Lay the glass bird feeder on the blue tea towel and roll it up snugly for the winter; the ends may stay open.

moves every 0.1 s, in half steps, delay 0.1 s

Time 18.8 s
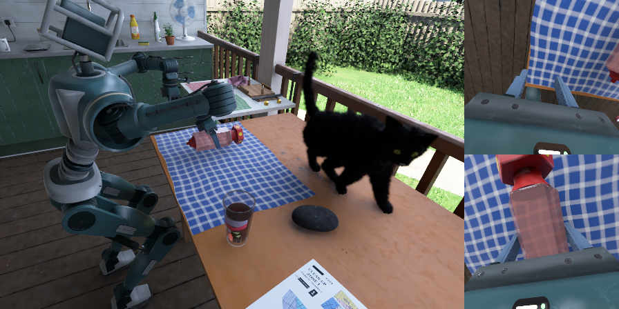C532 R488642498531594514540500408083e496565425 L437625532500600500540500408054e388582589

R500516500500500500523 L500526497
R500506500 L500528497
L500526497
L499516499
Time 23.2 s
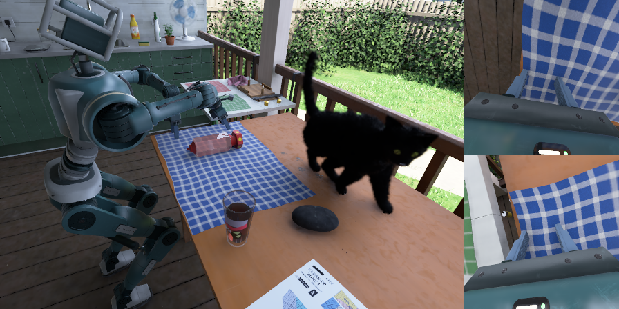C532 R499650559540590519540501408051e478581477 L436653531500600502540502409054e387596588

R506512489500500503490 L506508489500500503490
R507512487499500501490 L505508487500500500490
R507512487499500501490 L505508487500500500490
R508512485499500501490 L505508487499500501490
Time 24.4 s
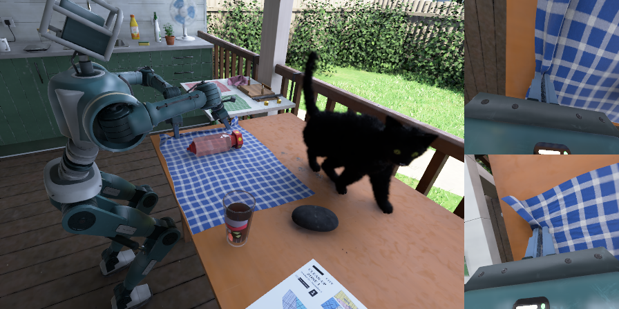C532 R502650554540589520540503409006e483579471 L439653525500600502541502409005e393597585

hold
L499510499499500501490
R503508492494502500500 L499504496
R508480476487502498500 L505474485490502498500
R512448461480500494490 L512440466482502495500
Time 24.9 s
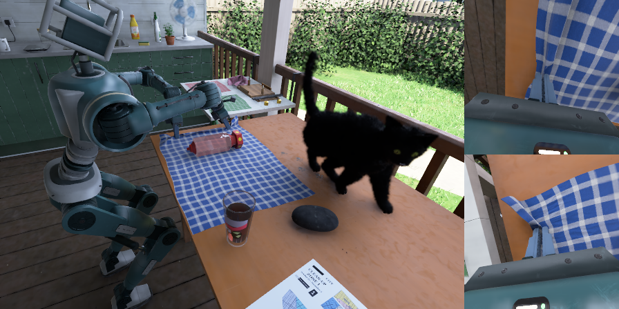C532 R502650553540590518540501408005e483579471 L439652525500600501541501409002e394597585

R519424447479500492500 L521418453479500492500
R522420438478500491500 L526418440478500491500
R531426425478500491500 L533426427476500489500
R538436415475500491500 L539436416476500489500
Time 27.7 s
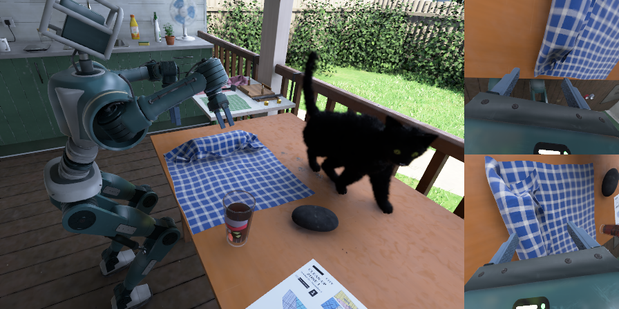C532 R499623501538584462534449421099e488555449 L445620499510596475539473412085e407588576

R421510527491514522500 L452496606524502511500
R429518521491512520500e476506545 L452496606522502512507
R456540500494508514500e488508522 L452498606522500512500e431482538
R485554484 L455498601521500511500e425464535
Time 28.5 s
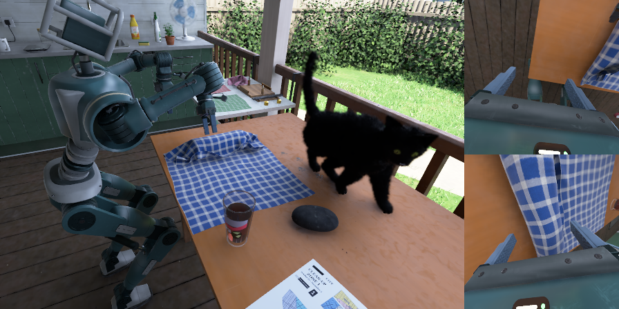C532 R483632503520586453535449421110e485560460 L430619532499600499540499408100e384580590

hold
hold
R506518483
R514536468503500500490
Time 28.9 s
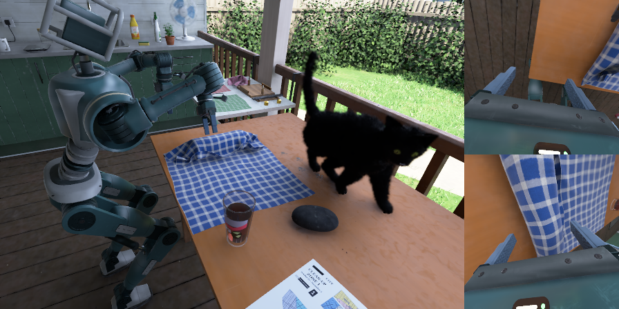C532 R483633503520586453535449421110e485560459 L430619532499600499540500408100e384580590

R515548464
R514544471503502500460
R506528483500500500460
R502510493500500500460
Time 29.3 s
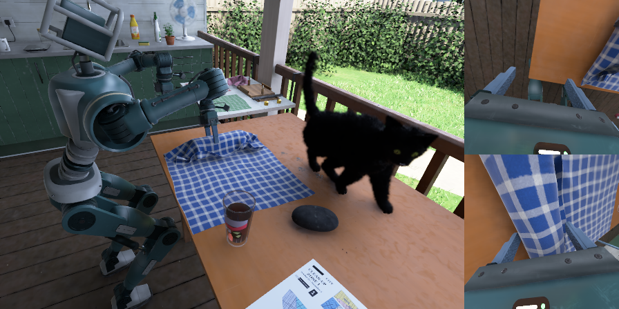C532 R486642496519587454534450420087e489563454 L430619532499600499540500408100e384580590

R500502500500500500468
hold
hold
R501500499504500502500
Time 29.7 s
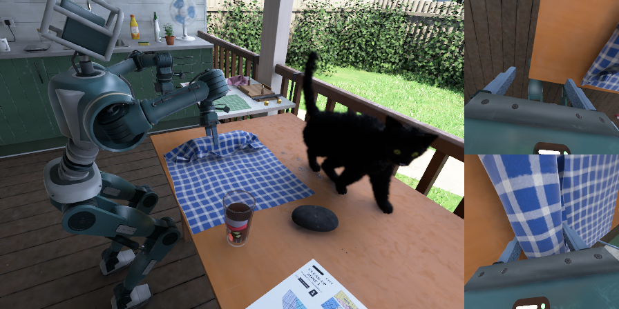C532 R486642496519587454535450421075e489564454 L430619532499600499540500408100e384580590

R505496490527500511500
R509494483553500521500
R512494475574502532500
R512496472581502536500
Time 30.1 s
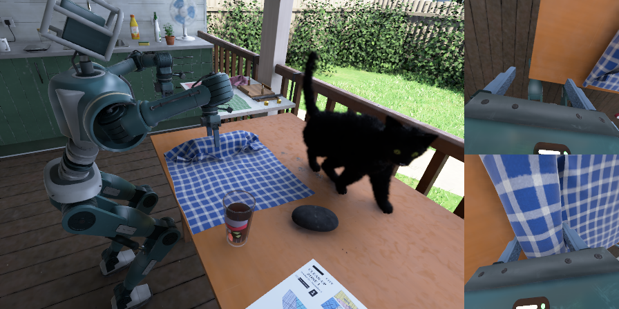C532 R487641493510597477539475411075e493563441 L430619532499600499540500408100e384580590

R512502472582502538500
R511506473577500535500e474572315
R509508478561500527500e466560365
R506506486542500518535
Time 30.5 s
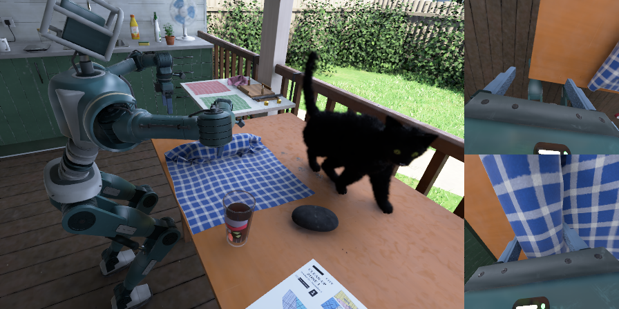C532 R489642488485593533537536415075e494575400 L430619532499600499540500408100e384580590

R503500492520500509500
R503494494500500500500
R502480496464500485500
R501466499430500470500
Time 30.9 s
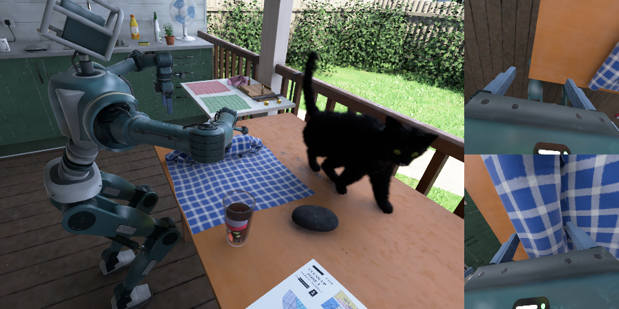C532 R490641486481589542535546419100e490580389 L430619532499600499540500408100e384580590

R501470504411500461500e537430668
R497488511407500456500e522448702
R497510508413500461470e501468700
R501532499427500467500
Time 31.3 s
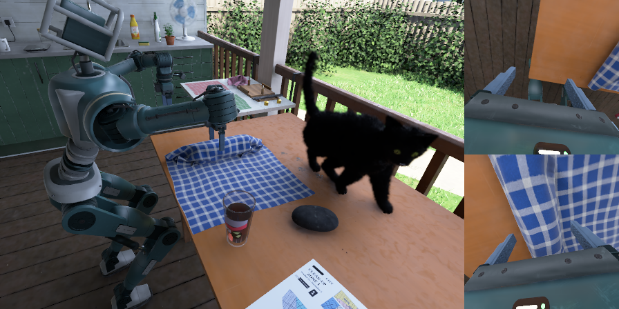C532 R490637487508598482539480410110e496568419 L430619532499600500540500408100e384580590

R505536490451500477460
R502520493479498489460
R500504497496498498460
R500500500500500500460
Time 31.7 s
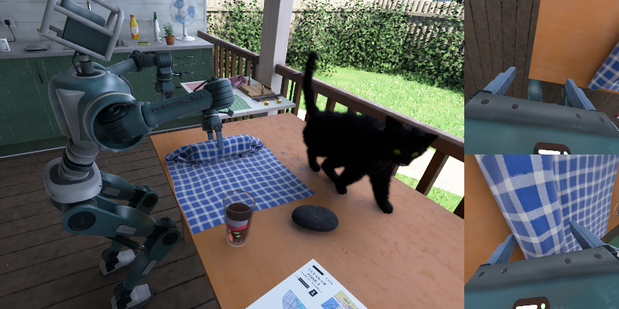C532 R490642486520587454534450420103e494567443 L430619532499600500540500408100e384580590

R500500500500500500460
R500500500500500500461
hold
hold
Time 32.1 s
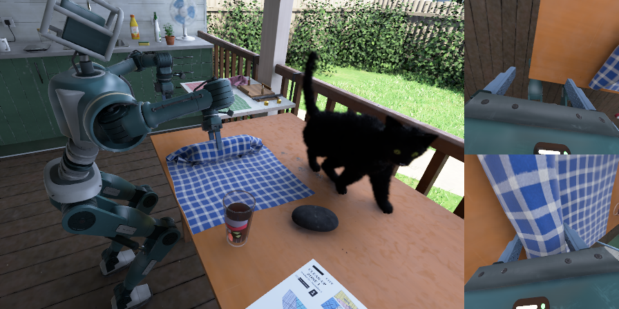C532 R490642486520587454534450421075e494567443 L430619532499600499540500408100e384580590

R502498496514500506500
R506494486539500518500
R511494476563500529500
R512496472577502535500
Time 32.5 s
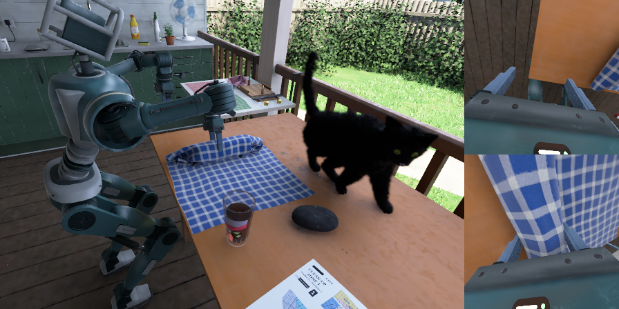C532 R491642484513595470538468413075e496567434 L430619532499600499540500408100e384580590

R512500472581502536500
R512504472580500535500
R511506473571500532500
R509506480553502524500
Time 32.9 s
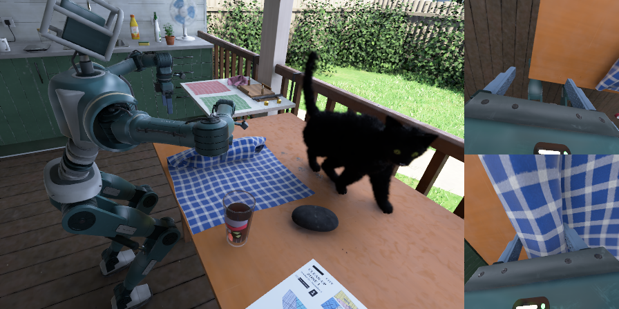C532 R494641478488595527538530413075e492578393 L430619532499600499540500408100e384580590

R506504489531502512535
R504498493
R500488494483498494500
R500472497445498477500e542450576
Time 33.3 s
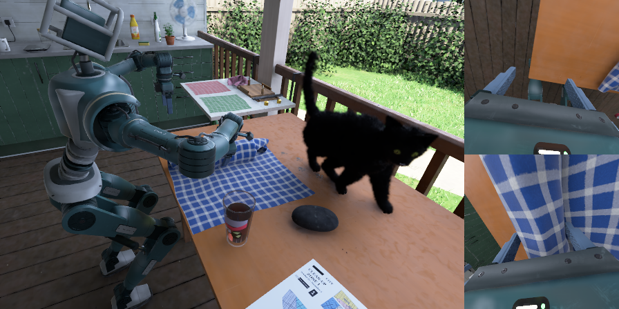C532 R495642476480587545535549420093e484584379 L430619532499600499540500408100e384580590

R501466501418500465500e561430635
R500478508408500458500
R497498511408500458470
R500522503422500464500
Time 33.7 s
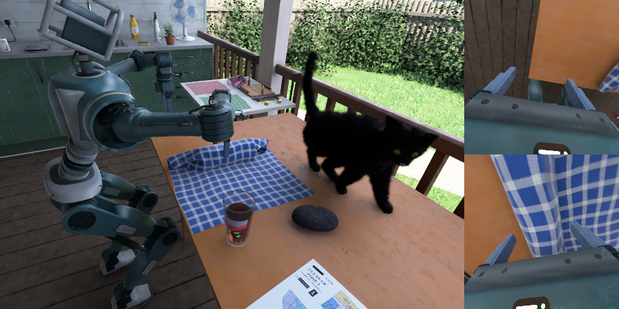C532 R494637477504599490540489409110e494573403 L430619532499600500540500408100e384580590

R503536492439500473460
R505530490464500485460
R502512496486500494461
hold
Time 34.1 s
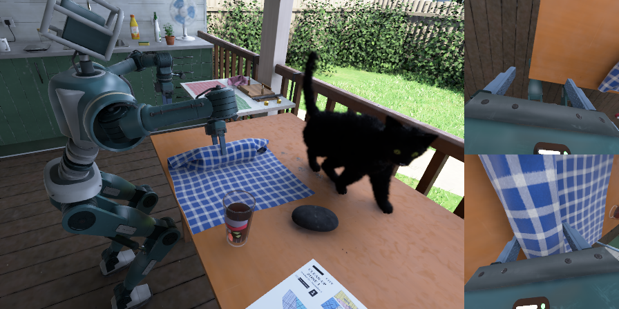C532 R495642476519587454534450420076e497570431 L430619532499600499540500408100e384580590

hold
hold
R500500500506498503500
R503498492528500512500
R508494482553500524500
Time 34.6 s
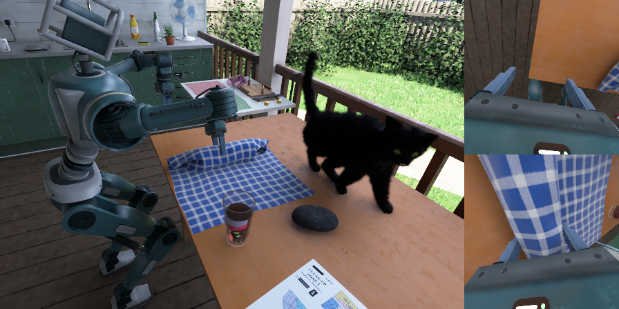C532 R495642476519587455535451420075e497570431 L430619532499600499540500408100e384580590

R512494472573502533500
R512496469581502536500e455544301
R511502471584502536500e433552318
R511506473577500535500
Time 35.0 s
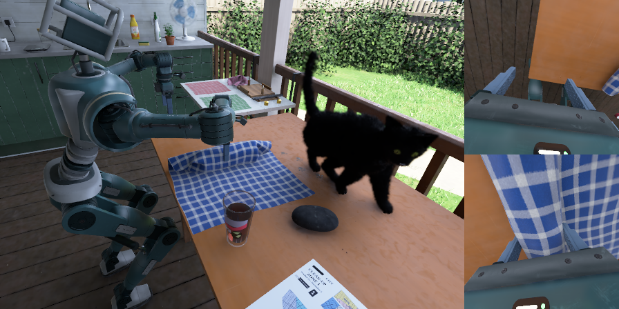C532 R497641471499600500540500408075e493576396 L430619532499600499540500408100e384580590

R511508479560500526500
R508506485541500517500
R504504493520500509500
hold
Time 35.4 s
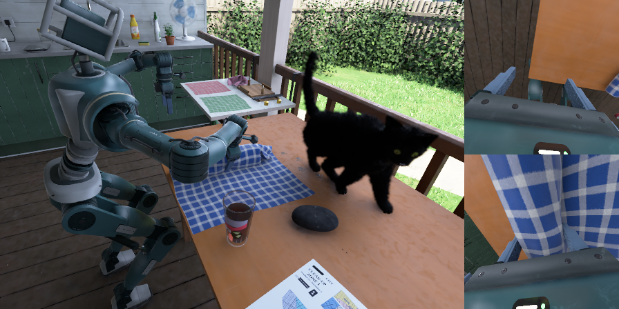C532 R499642466481588543535547419075e480584374 L430619532499600499540500408100e384580590

hold
R500500500
R500500500500500500535
R500498500499502499500
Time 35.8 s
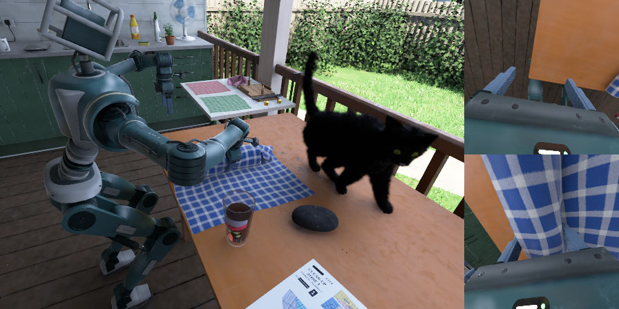C532 R499642466479587546535550421075e479585373 L430619532499600499540500408100e384580590

R500496497497502497500
R500484497473500489500
R502468496438498476500
R500468503413498461500
